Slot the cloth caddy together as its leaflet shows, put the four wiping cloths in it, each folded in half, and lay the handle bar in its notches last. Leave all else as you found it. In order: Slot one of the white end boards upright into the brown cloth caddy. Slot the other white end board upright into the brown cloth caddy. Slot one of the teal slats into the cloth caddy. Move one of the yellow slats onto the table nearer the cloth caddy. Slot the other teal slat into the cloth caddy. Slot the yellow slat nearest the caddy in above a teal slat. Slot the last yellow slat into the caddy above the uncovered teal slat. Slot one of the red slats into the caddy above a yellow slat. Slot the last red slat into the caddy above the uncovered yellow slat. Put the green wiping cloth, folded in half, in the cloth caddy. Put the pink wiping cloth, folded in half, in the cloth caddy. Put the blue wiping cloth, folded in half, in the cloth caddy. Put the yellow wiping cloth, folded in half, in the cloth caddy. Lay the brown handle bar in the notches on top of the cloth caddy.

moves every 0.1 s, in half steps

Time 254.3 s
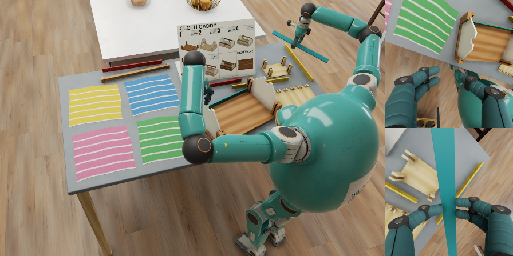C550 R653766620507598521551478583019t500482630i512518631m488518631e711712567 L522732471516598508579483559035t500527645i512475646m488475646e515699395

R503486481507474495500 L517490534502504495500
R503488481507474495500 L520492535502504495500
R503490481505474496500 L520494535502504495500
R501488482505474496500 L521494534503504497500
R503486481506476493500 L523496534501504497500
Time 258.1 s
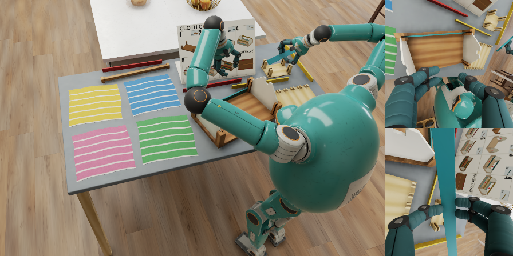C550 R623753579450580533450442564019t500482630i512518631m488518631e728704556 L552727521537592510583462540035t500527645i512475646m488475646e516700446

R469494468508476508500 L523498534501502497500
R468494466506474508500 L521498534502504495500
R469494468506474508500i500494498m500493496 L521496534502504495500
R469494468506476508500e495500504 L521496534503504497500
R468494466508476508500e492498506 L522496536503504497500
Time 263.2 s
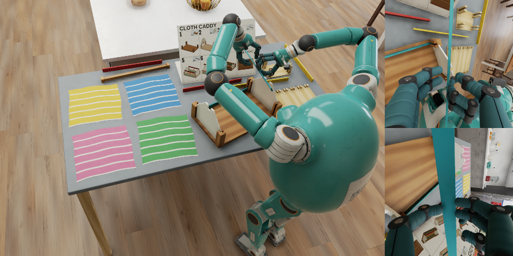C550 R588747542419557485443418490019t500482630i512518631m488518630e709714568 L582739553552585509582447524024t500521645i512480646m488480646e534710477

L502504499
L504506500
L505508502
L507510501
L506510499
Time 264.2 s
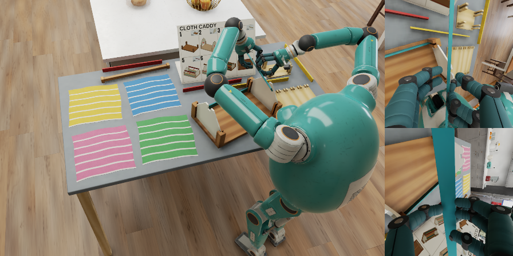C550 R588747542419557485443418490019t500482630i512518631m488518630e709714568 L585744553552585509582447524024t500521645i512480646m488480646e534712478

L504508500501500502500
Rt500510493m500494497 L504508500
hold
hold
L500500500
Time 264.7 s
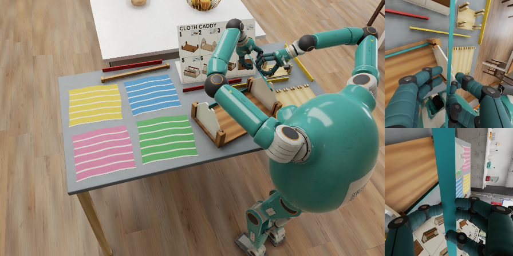C550 R588746542419557485443418490019t500482629i512518631m488518631e709714568 L585745553551585509582448524024t500521645i512480646m488480646e534713478

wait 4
L502500499
hold
hold
Lt500498500i500502500m500502500
Lt500495500i500505500m500505500
hold
Lt500495500i500505500m500505500
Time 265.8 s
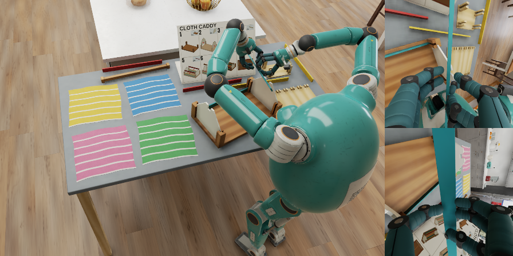C550 R588747542419557485443418490019t500482629i512518631m488518631e709714568 L586745553551585509582448524016t500517645i512483647m488483647e534713478

Lt500495500i500505500m500505500
Lt500495500i500505500m500505500
Lt500495500i500505500m500505500
Lt500495500i500505500m500505500
Lt500495500i500505500m500505500
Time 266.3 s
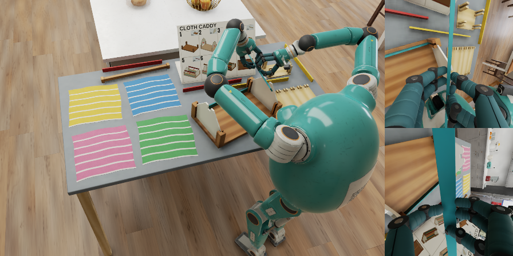C550 R588747542419557485443418490019t500482629i512518631m488518631e709714568 L586745553551585509582448524004t500511646i512490647m488490647e534713478

Lt500498499i500502499m500502499
Lt500489495i500509496m500509496
Lt500481489i500515492m500515492
Lt500478487i500517491m500517491
Li500518491m500518491
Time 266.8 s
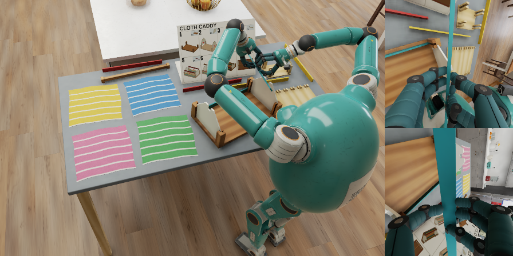C550 R588746542419557485444418490019t500482629i512518631m488518631e709714568 L586745553551585509582448524000t500509645i512491646m488491646e534713478

Lt500479488
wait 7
Rt500509495i500492497
hold
hold
hold
Rt500506497i500495498m500496499
Rt500501500i500499500m500499500
Rt500499500i500501500m500501500
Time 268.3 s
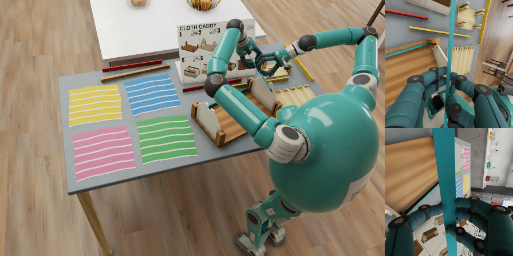C550 R588746542419557485443418490019t500482630i512518631m488518631e709714568 L586746553551585509582448524000t500508645i512491646m488491646e534713478

Rt500497500i500503500m500503500
Rt500496500i500504500m500505500
Rt500493500i500507500m500507500
Rt500493500i500506499
Rt500495500i500504499
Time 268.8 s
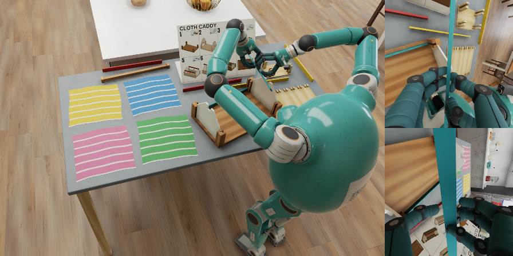C550 R588747542419557485443418490034t500474629i512525631m488525631e709714568 L586745553551585509582448524000t500508645i512491646m488491646e534713478

hold
hold
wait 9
R503496501
R512490503
R523484508
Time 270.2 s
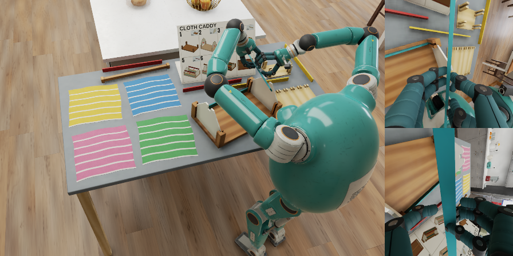C550 R590745542419557485443418490036t500473629i512526631m488526631e710714567 L586745553552585509582448524000t500508645i512491646m488491646e534713478

R531478511
R535474511
R538472512
R538472512
R533476512
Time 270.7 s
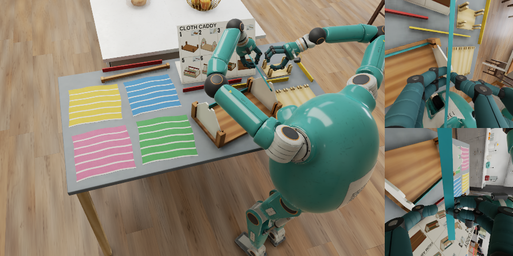C550 R599738545419557485444418490036t500473629i512526631m488526631e721708561 L586745553552585509582448524000t500508645i512491646m488491646e534713478

R525482509
R514488507
R506494504
hold
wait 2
L499500498
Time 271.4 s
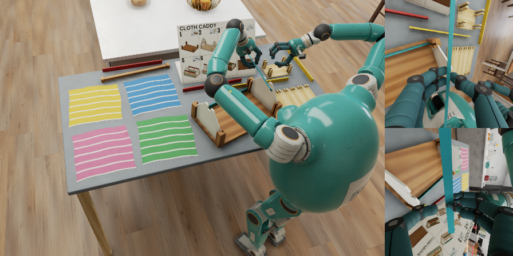C550 R603736547420557485443418490036t500473629i512526631m488526631e725706558 L586745553551585509582448524000t500508645i512491646m488491646e534713478

R503500501500502500500 L500500496501502502500
R507500506499504498500 L501502487502510506500
R515500509500506496500 L503502477503516507500
R524500516499512492500 L502504469505522511500
R533498521499516487500 L502506464506526513500
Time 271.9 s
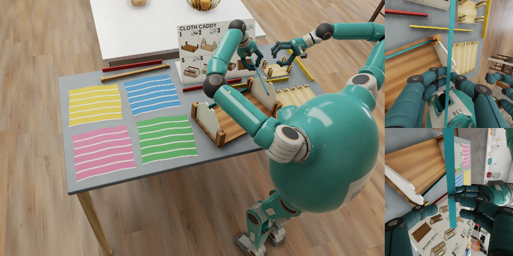C550 R606736549421560489440420494036t500473629i512526631m488526631e728704556 L586746548547588506587452513000t500508645i512491646m488491646e533712477

R540498526497518484500 L503506462506528513500
R543498529497520484500 L503506462506528515500
R546498530499522483500 L504506463506528515500
R547498532498522481500 L504506463506528513500e493486490
R547500532497522482500 L503506462506528513500
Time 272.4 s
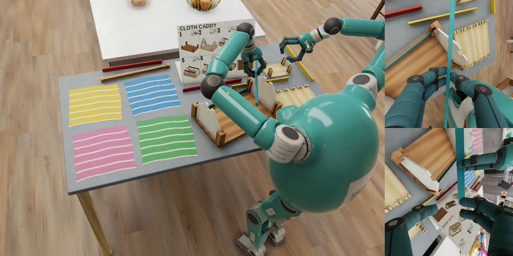C550 R618735558431572503428431508036t500473630i512526631m488526631e734699550 L587748538536593500592464486000t500508645i512491646m488491646e531710474

R546500530497522482500 L505506461506528515500
R543500529497522482500 L503508462506528515500
R539500531497522484500 L503506462506528513500
R534506529495522485500 L503506462506528513500
R526512526494524485500 L504506463506528513500
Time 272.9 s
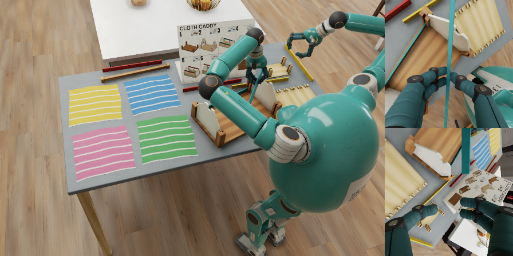C550 R629736566443581513422442524036t500473630i512526631m488526631e736697547 L587750528524597498590477462000t500508645i512491646m488491646e528708471

R517518525492524486500 L504506463506528513500
R510524524490524487500 L503506462506526515500
R505526522490524487500 L503506462506526515500
R504528520488524488500e475506524 L505506461506528513500
R504528520488524488500 L505506461506528513500
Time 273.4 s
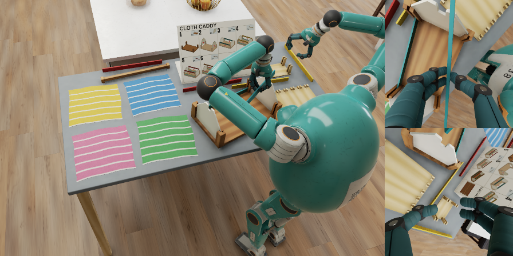C550 R633743573459590516424457549036t500473630i512526631m488526631e731700552 L588752516509600500577493437000t500508645i512491646m488491646e527706468

R503526523488524488500 L502506460506528513500
R502530521488524488500 L503508462506528513500
R502528521489524490500 L504508463506526513500
R504528520489524490500 L504512468505522511500
R505528522488524488500 L502516475504518509500
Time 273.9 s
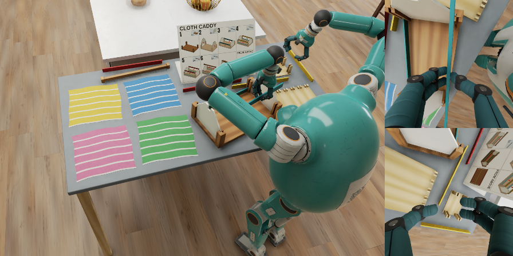C550 R634751579473595513434471569036t500473630i512526631m488526631e724703558 L589754506498600505559505420000t500508645i512491646m488491646e526705466

R503528523489524490500 L500524485502512506500
R503528523489524490500 L499532494
R505528522488524488500 L500536500
R503526523488524488500 L498536501
R503528523489524490500 L498536501
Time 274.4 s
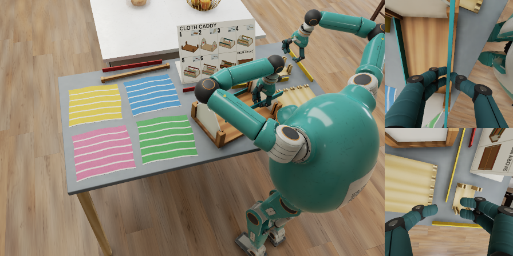C550 R636759585487599507449487585036t500473630i512526631m488526631e717707563 L589763504495600506555507417000t500508645i512491646m488491646e525709467

R502528521489524490500 L498536501
R504526520489522490500 L500536500
R503522518492520491500 L500534500
R503516512495514493500 L500530500
R501510508497508497500 L500524500
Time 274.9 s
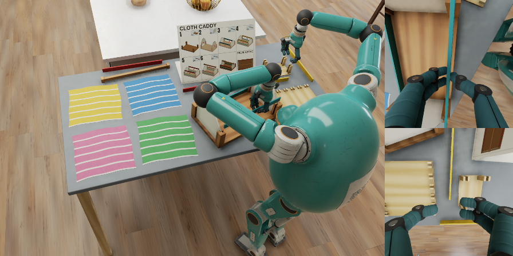C550 R637765589496600500466499594036t500473630i512526631m488526631e711710567 L588772505495600506555507417000t500508645i512491646m488491646e524715467

R502506504497504499500 L500516500
R501502502499502498500
hold
L500500500
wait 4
L502498499
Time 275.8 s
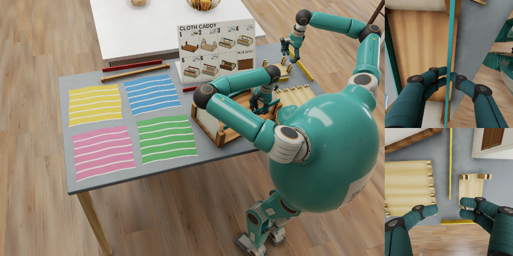C550 R637766590497600499468500595036t500473630i512526631m488526631e710711567 L588774505496600506555507417000t500508645i512491646m488491646e524717467

L502496499
hold
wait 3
L498502501
L498504501
L498508501501500502500
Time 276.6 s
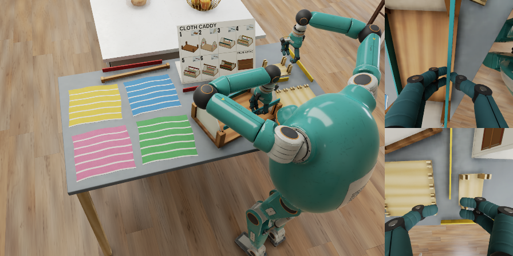C550 R637766590497600499468500595036t500473630i512526631m488526631e710711567 L588774505496600506555507417000t500508645i512491646m488491646e524717467

L498510501
L498512501503500501500
L499512503
L499508503
L499504503
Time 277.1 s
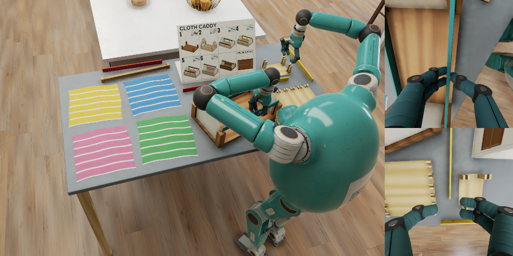C550 R637766590497600499468500595036t500473630i512526631m488526631e710711567 L588777505495600507555509417000t500508645i512491646m488491646e524718467

hold
L500502500
hold
hold
hold
L500500500502502499500
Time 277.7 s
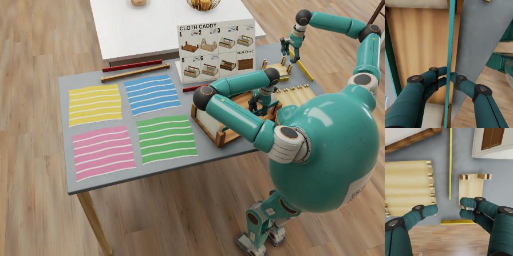C550 R637766590497600499468500595036t500473630i512526631m488526631e710711567 L588778505495600507555509417000t500508645i512491646m488491646e524719467

hold
hold
hold
hold
L502500499
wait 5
L500502500
L500504500
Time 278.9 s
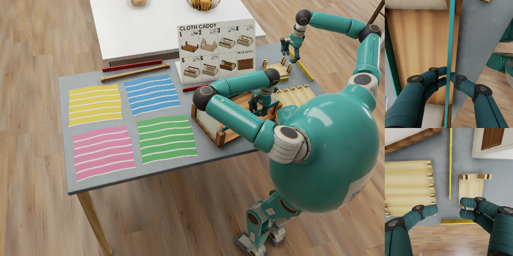C550 R637766590497600499468500595036t500473630i512526631m488526631e710711567 L588778505495600508554510416000t500508645i512491646m488491646e524719467

L500506500
L500506500
L500506500
L500508500
L500508500
